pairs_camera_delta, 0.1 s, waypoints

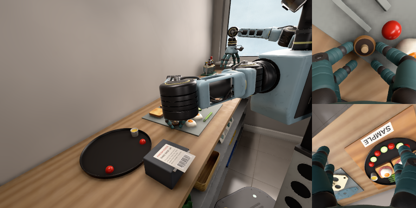R 549 -290 1068, 9 92 39, -93 21 -29, 112, tips 19 -66 131, 19 66 131, -19 66 131, -19 -66 131. L 102 105 742, 8 92 39, 100 -9 1, 34, tips 19 26 131, 19 -24 130, -19 -20 130, -19 21 130. Base. Camera 418, -8 -92 -39

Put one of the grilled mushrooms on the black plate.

R: position x=+0 y=+0 z=+0 rotation rx=+0.0 ry=+0.0 rz=+0.1 | L: position x=+0 y=+0 z=-1 rotation rx=+0.1 ry=+0.3 rz=-0.3 grip=-15 thumb thumb_x=+0 thumb_y=-4 thumb_z=-1 index index_x=+0 index_y=+5 index_z=-1 middle middle_x=+0 middle_y=+2 middle_z=-1 ring ring_x=+0 ring_y=-3 ring_z=+0 | base forward=+0 left=+0 turn_left=+0.0
